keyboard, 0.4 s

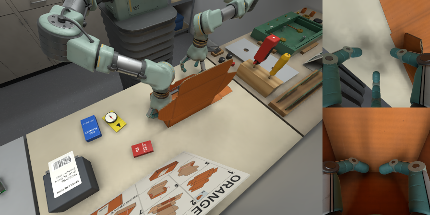R 4 582 346, 1 100 0, 5 0 -100, 24, tips 0 -24 127, 14 7 127, -18 9 130. L 167 547 589, 0 100 0, 52 0 -85, 65, tips 0 40 142, 35 -20 142, -35 -20 143. Base. Camera 578, 1 84 55, 100 -1 0

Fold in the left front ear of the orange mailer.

R> z10 L> d2 s43 x1
